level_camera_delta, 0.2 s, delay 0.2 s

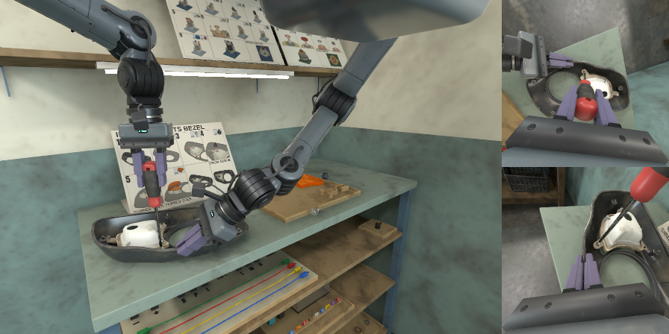R -153 321 508, -76 65 0, -33 -39 86, 6. L -215 169 528, -1 100 -2, -100 -1 -9, 32. Base. Camera 1217, -1 26 96, 100 2 0

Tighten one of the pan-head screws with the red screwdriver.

R500501500501500500494 L502503500500500500468
